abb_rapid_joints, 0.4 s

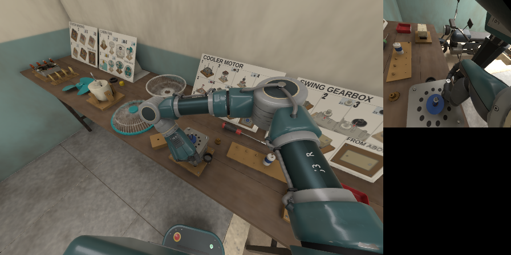R joints 94 -4 -103 90 115 -115 -113, 374 49 112, 24 -34 -91, -80 -59 1, 1, tips 18 35 105, 18 59 108, 6 45 63, -10 43 56, -22 42 51. Torso joints 637. Base. Camera 129 15 555, 63 13 -76, 20 -98 0
MoveAbsJ [94.2,-3.8,-103.4,90.3,115.2,-115.1,-112.7], vmax, fine, tool0;
g_MoveTo 1.2;
Set_thumb [17.8,35.5,105.5];
Set_index [18.3,58.7,107.5];
Set_middle [6.3,44.7,63.1];
Set_ring [-9.9,42.8,55.8];
Set_little [-21.9,41.9,51.1];
Set_torso [636.9];
Set_base [0.0,0.0,0.0];

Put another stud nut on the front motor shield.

MoveAbsJ [94.1,-3.8,-103.4,90.3,115.3,-115.1,-112.8], vmax, fine, tool0;
g_MoveTo 4.9;
Set_thumb [18.6,32.9,105.5];
Set_index [18.2,61.1,107.4];
Set_middle [6.3,44.8,63.2];
Set_ring [-10.0,42.9,55.4];
Set_little [-21.5,41.9,51.2];
Set_base [0.0,-0.1,0.0];
